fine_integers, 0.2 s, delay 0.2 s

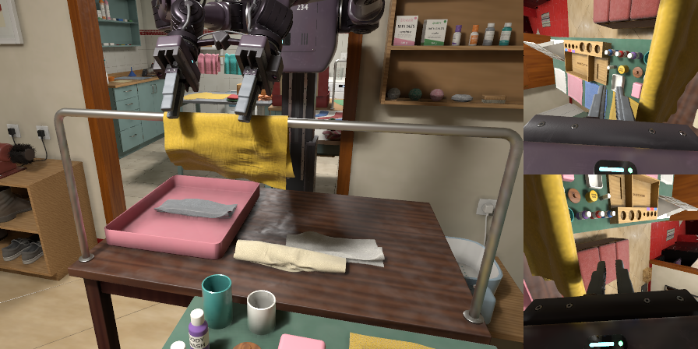R 787 -114 396, 67 9 -74, 74 1 67, 14. L 787 24 396, 67 -9 -74, -74 0 -67, 14. Base. Camera 1380 200 510, -91 -22 -35, -24 97 0
78698,-11419,39612,17806,18511,7795,1445,78680,2401,39567,-17867,18535,-7791,1395,0,0,0

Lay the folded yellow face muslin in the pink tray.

77109,-11620,42138,17887,18433,7757,2044,77163,2536,42097,-17870,18525,-7797,1995,19,-3,1
